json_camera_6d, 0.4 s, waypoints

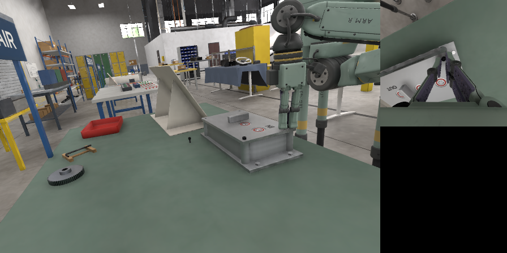R 253 -15 554, 12 94 31, -6 32 -95, 9. Base. Camera 1139, -12 -94 -30
{"arm": {"position": [0.253, -0.015, 0.554], "rotation": [0.991, -0.096, -0.094, -0.060, 0.316, -0.947], "gripper": 0.009}, "base": [0.000, 0.000, 0.000]}

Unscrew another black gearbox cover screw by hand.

{"arm": {"position": [0.253, -0.015, 0.551], "rotation": [0.958, -0.191, 0.215, 0.262, 0.267, -0.927], "gripper": 0.000}, "base": [0.000, 0.000, 0.000]}
